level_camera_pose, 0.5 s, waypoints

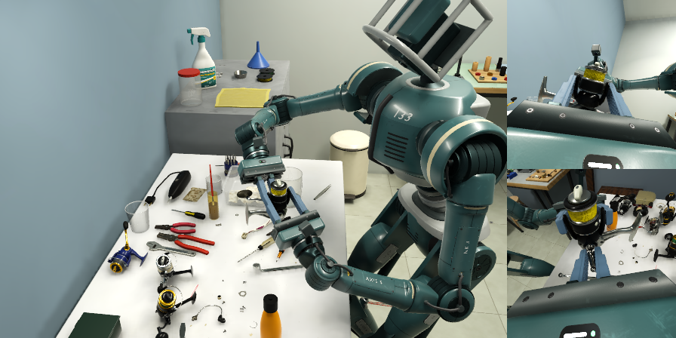R 32 642 970, 27 54 -80, -93 -8 -37, 14. L 47 600 934, -41 -44 80, 90 -5 44, 56. Base. Camera 1609, -1 49 87, 100 2 0
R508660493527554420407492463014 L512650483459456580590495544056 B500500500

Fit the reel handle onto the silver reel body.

R508659492524565428408493462000 L512650483459456580590495544046
